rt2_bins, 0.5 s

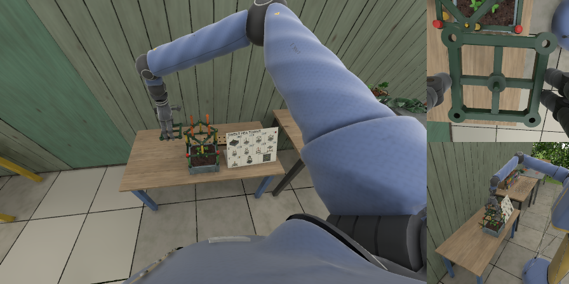R 771 84 456, 2 -1 -100, -99 12 -2, 111, tips 0 -69 177, 15 65 178, -15 65 178. Base. Camera 135 -20 1039, 63 -15 -76, -23 -97 0

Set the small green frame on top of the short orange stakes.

0 143 50 175 127 128 130 94 128 128 128 128 128 128 128 128 128 128 128 128
